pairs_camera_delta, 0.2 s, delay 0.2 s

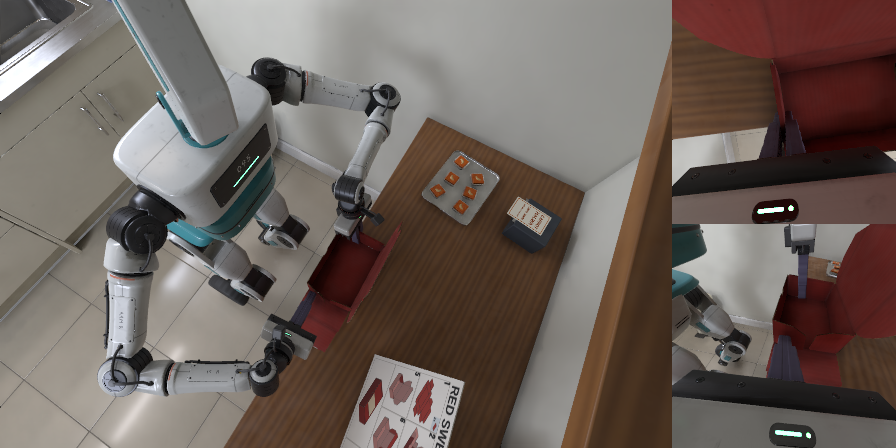R -70 206 966, 34 -53 78, 91 41 -12, 0. L 67 42 1060, 14 48 87, -50 79 -36, 7. Base. Camera 1785, 4 -39 -92

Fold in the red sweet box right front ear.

R: position x=+16 y=-45 z=+20 rotation rx=-0.2 ry=+0.3 rz=+0.3 | L: position x=+0 y=+0 z=+1 rotation rx=+0.1 ry=+0.0 rz=+0.4 grip=+1 | base forward=+0 left=+0 turn_left=+0.0
